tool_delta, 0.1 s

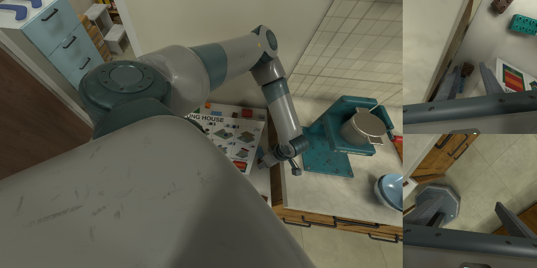R 514 522 -186, 0 100 0, 49 0 -87, 128. L 306 771 264, -4 100 7, -88 0 -47, 47. Base. Head 60 61. Camera 832, 0 87 49, 100 0 0

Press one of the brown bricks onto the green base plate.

R500500500 L487494502504497541500
